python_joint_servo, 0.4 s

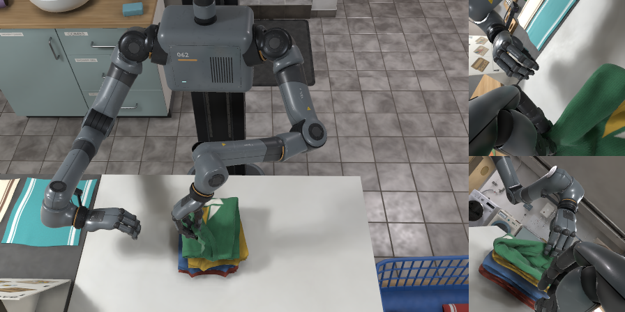R joints 29 32 2 79 102 -93 -71, 581 -193 111, 2 57 -82, 3 82 57, 10, tips 16 33 123, 25 60 125, 6 60 124, -14 61 121. L joints 51 31 -46 103 54 -78 -24, 588 -7 143, 29 22 -93, -14 97 18, 0, tips 14 -37 124, 24 -51 125, 6 -52 126, -13 -48 121. Torso joints 719. Base. Camera 1189 177 1284, -60 -6 -80, -6 100 -3
right.servo_j([0.499, 0.550, 0.031, 1.372, 1.776, -1.622, -1.245])
right.gripper.move(0.010)
right.move_thumb(0.016, 0.033, 0.123)
right.move_index(0.025, 0.060, 0.125)
right.move_middle(0.006, 0.060, 0.124)
right.move_ring(-0.014, 0.061, 0.121)
left.servo_j([0.888, 0.541, -0.802, 1.800, 0.945, -1.360, -0.418])
left.gripper.move(0.000)
left.move_thumb(0.014, -0.037, 0.124)
left.move_index(0.024, -0.051, 0.125)
left.move_middle(0.006, -0.052, 0.126)
left.move_ring(-0.013, -0.048, 0.121)
torso.move(0.719)
base.move(0.000, 0.000, 0.000)

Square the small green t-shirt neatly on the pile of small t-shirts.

right.servo_j([0.500, 0.549, 0.030, 1.369, 1.777, -1.623, -1.246])
left.servo_j([1.029, 0.431, -0.862, 1.565, 1.030, -1.476, -0.441])
left.move_thumb(0.023, -0.077, 0.103)
left.move_index(0.022, -0.026, 0.112)
left.move_middle(0.006, -0.038, 0.118)
